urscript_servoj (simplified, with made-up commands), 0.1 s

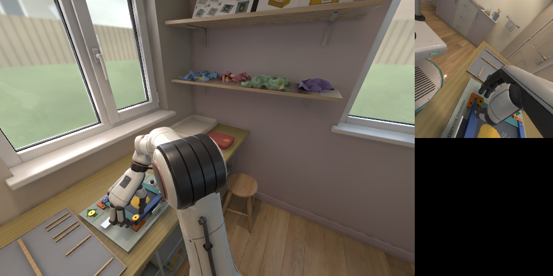R joints 11 13 104 5 97 -156, 504 33 867, 2 1 -100, -24 97 0, 37, tips 22 37 176, 34 95 178, 9 96 178, -14 57 94, -30 55 85. Torso joints 359. Base. Camera 9 95 1452, 64 -59 -49, -68 -73 0
servoj([0.1879, 0.2306, 1.8235, 0.0824, 1.6957, -2.7248])
rq_move(185)
set_thumb([0.022, 0.037, 0.176])
set_index([0.034, 0.095, 0.178])
set_middle([0.009, 0.096, 0.178])
set_ring([-0.014, 0.057, 0.094])
set_little([-0.030, 0.055, 0.085])
set_torso([0.359])
set_base([0.000, 0.000, 0.0000])

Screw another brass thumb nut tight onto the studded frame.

servoj([0.1803, 0.2490, 1.8029, 0.0519, 1.7234, -2.7297])
rq_move(186)
